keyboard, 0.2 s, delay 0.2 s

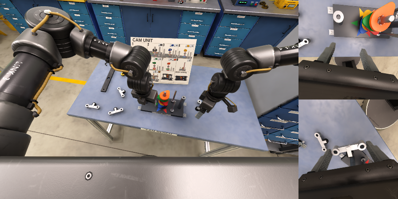R 277 532 279, 1 100 0, -65 0 -76, 93. L -9 524 318, 12 98 15, 93 -6 -36, 68. Base. Head 0 57. Camera 1521, 0 84 54, 100 0 0

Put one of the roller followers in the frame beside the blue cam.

R> a37 r18 w26 q8 x12 L> a46 f12 s1 k2 q8 j1 z42
